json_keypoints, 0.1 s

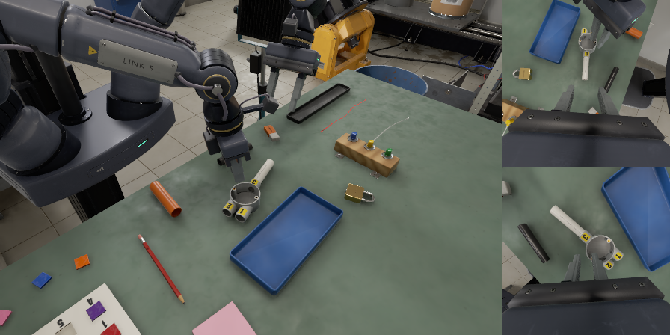R 531 41 68, 8 11 -99, 80 -59 0, 22. L 531 208 152, 8 -50 -86, -99 -15 0, 45. Camera 831 -334 521, -42 60 -68, 82 58 0
{"right": {"points": [521.1, 27.9, 187.3, 514.1, 53.6, 68.5, 547.5, 28.9, 68.5]}, "left": {"points": [521.9, 267.8, 255.3, 498.7, 203.3, 151.5, 563.3, 213.1, 151.6]}}

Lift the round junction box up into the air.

{"right": {"points": [522.5, 29.1, 172.3, 515.5, 54.8, 53.5, 548.9, 30.1, 53.4]}, "left": {"points": [522.0, 267.9, 255.2, 498.8, 203.5, 151.4, 563.4, 213.3, 151.5]}}
